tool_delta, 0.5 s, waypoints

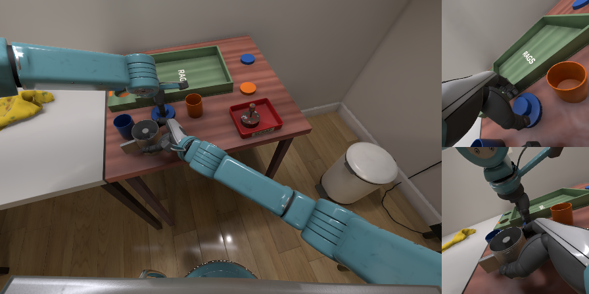R -204 470 338, -90 44 4, 4 0 100, 63, tips 16 8 124, 20 85 125, 5 86 126. L -190 469 463, 0 100 0, 35 0 -94, 54, tips 15 -12 124, 21 -81 125, 4 -82 125. Camera 513, 0 84 55, 100 0 0

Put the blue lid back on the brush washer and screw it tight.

R500499500498501500485t503534494i500478497m500488498 L500500514500500500501t500500500i500501500m500498501
